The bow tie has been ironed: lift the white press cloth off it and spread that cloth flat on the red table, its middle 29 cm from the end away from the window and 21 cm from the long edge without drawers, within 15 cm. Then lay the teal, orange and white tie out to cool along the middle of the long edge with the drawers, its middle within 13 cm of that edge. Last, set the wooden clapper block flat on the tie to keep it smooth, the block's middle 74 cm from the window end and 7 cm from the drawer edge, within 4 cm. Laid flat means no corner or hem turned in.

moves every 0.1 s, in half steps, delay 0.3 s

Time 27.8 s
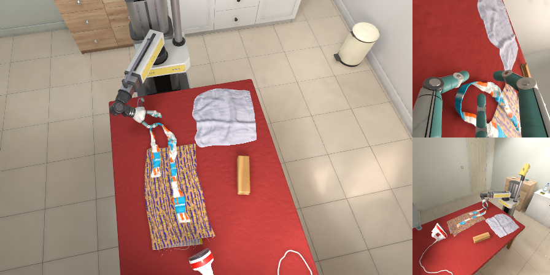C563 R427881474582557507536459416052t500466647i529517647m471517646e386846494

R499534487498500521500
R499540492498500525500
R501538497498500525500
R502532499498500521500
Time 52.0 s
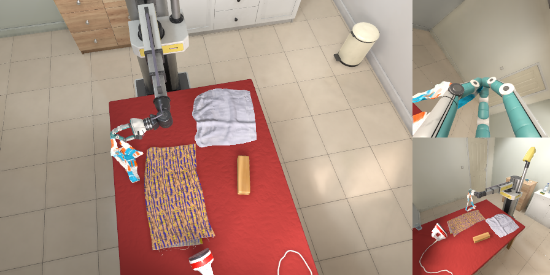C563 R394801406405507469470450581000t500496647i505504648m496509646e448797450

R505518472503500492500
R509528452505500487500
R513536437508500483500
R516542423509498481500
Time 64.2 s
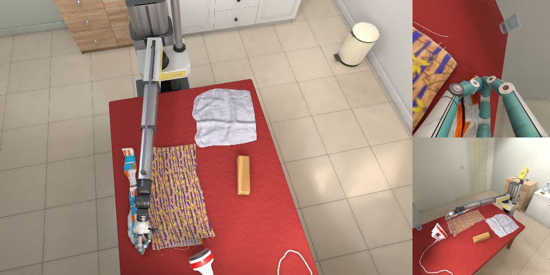C563 R420891291495550414412457480000t500496647i507502648m500509644e424860369

R519482494491498500500
R512490497
R504496498497498499500
R502498499
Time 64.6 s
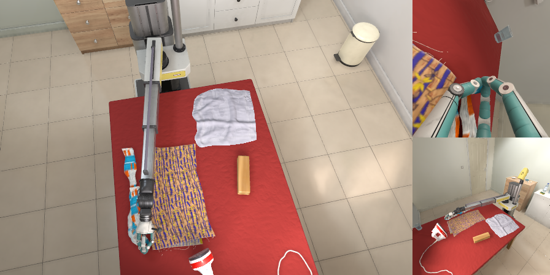C563 R425887288497543410413454481000t500496647i507502648m500509644e427860369

hold
hold
R500502500t500526482i467483472m521480479
R500504500503500501500t500509492i483491486m508488491
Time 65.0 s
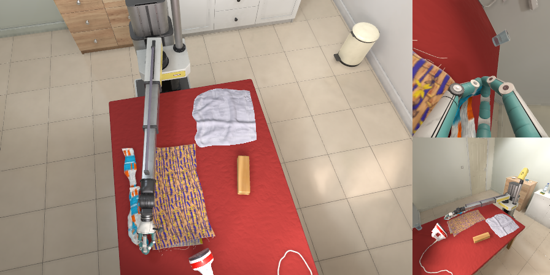C563 R427885288499540409413455481000t500496647i507502648m500509644e428860369

R500506500t500477501i516511500m476506504
R500504500503500501500t500451500i536523500m456520504
Rt500453501i543527501m451524503
Rt500470499i535521499m464517499
Rt500484498m481507498
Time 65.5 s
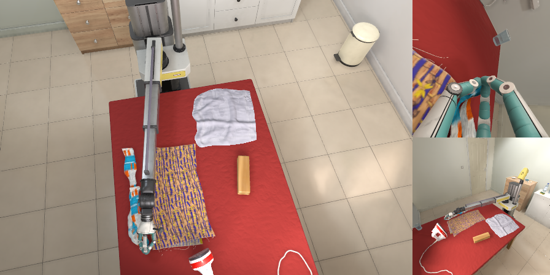C563 R427886288499541409413454481001t500492646i508502646m498508643e428860369

R500496500497500499500
R500494500t500495499
R500494500497500499500
R500494500498500501500
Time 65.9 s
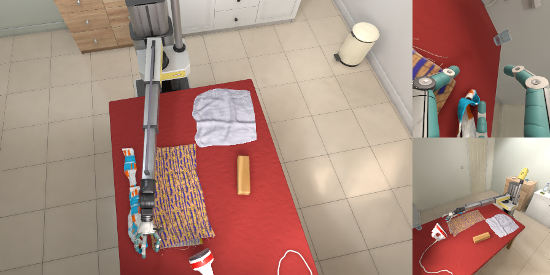C563 R427886288498542409413454480097t500445647i549528647m451529647e428860369

R500494500496500502500
hold
R500498500
hold
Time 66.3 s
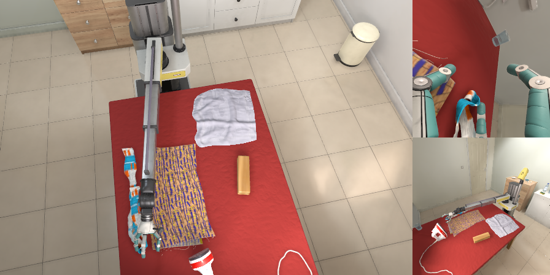C563 R427885288499540409413455481104t500440647i552530646m448530647e428860369

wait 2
R500496500
R500482500e500482500
R500464500e500466500
R500448500e501454502
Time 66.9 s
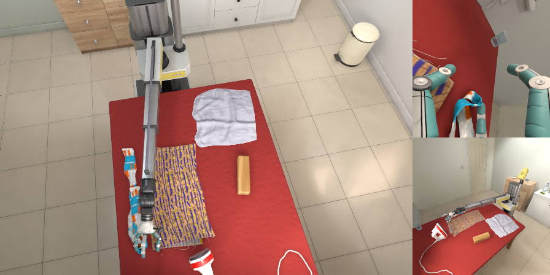C563 R427884288498539408413454482104t500440647i552530646m448530647e428860370

R500442500e501452502
R500444500e501452502
R500454500502500499500e500452500
R500470500e499464498
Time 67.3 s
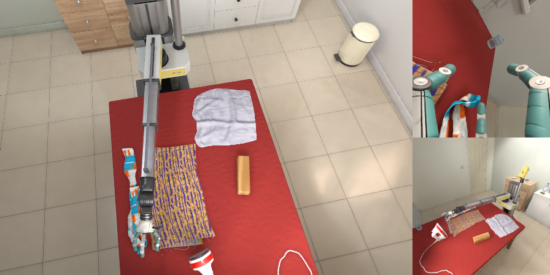C563 R427878288498539408413453482104t500440647i552530646m448530647e428855370

hold
hold
hold
hold
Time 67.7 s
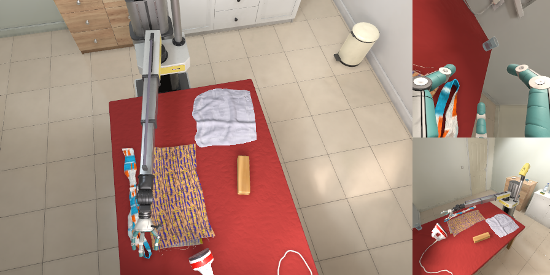C563 R427869288499539408413454482104t500440647i552530646m448530647e428845370

hold
R514500516
R532500536
R555502559502500499500
R567504571
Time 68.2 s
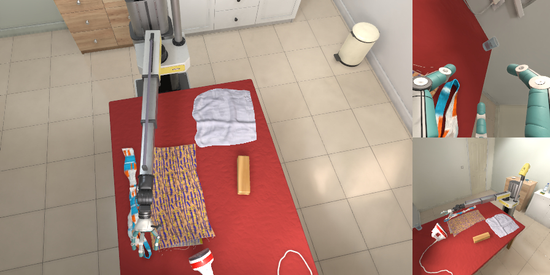C563 R427869288499539408413454482104t500440647i552530646m448530647e428845370

R577504577503500501500
R580502580
R579504578502500499500
R580504576502500499500
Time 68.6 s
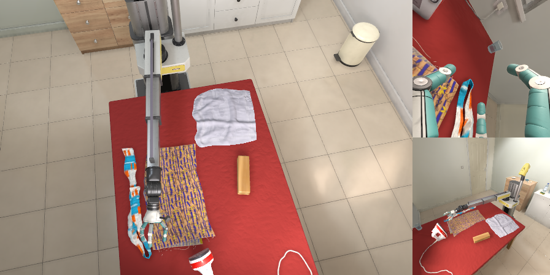C563 R439870300499540408413454481104t500440647i552530646m448530647e437845380

R581504573502500499500
R583504572503500501500
R585504571
R587502571
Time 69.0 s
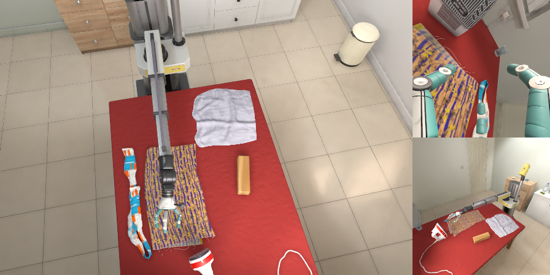C563 R455870316499541409413454481104t500440647i552530646m448530647e451845395

R586502569502500499500
R587502566
R590500563
R590500563500502500500
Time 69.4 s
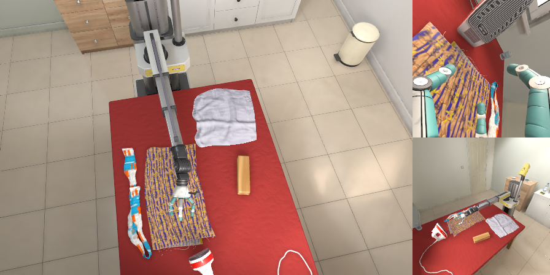C563 R470871328498542409413454481104t500440647i552530646m448530647e466845409

R592500562
R591500560
R591500560
R589500561
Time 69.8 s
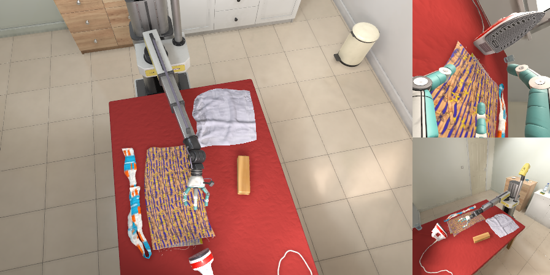C563 R490871343497542409413455481104t500440647i552530646m448530647e482845422

R590500563500502500500
R590498563
R590500563
R588500563
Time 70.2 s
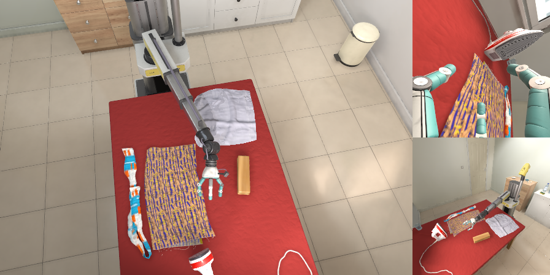C563 R509871356497542409413455481104t500440647i552530646m448530647e498845433

R589500565
R589500565
R587502566502502499500
R584502565
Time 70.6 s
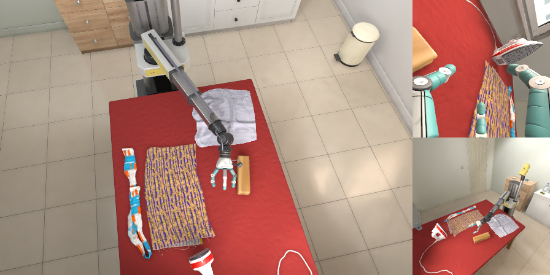C563 R525871367496542409413455482104t500440647i552530646m448530647e514845445

R575502558
R563500546
R546500534
R533500525
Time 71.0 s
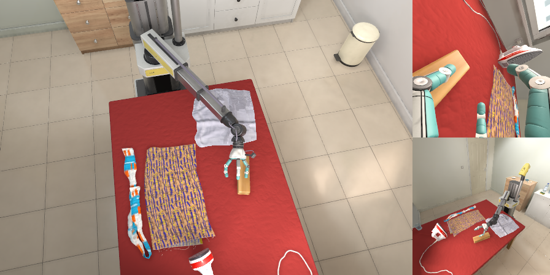C563 R543871380496542409412455483104t500440647i552530646m448530647e530845456

R517500514
hold
hold
hold
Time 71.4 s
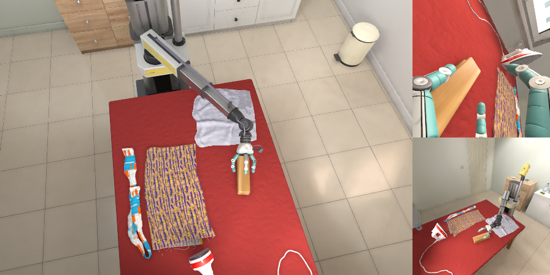C563 R554871389496542410412455483104t500440647i552530646m448530647e540845463

R505514482509500500500
R510530465517502499500
R511546462526502499500
R505550476530500498500
R501550488530498498500
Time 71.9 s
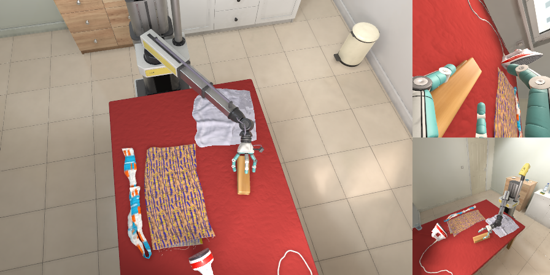C563 R555872388496544410412455482104t500440647i552530646m448530647e541845462

R499544494528500498500
R500536496523500498500
R498526496517500499500
hold
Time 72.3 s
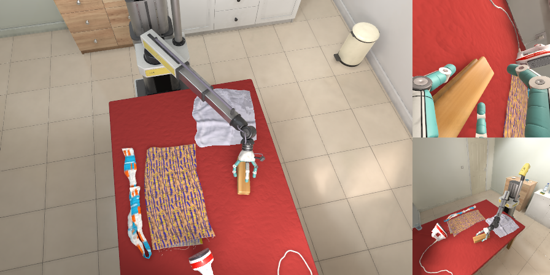C563 R556882382496560420412460474104t500440647i552530646m448530647e543845452

R498504501504500500500
hold
R500500500
R500498500500500500500t500504500i498499500m502499500
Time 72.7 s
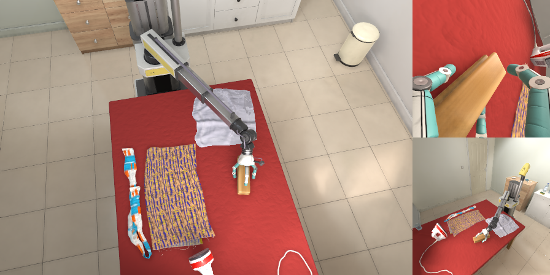C563 R556888382496569428412464470104t500440647i552530646m448530647e543845447

Rt500508500i495497500m505497500
R500498500t500511500i492495500m508496500
Rt500510500i490494500m509495500
Ri490494500m510494500
Rt500504500i490494500m510494500
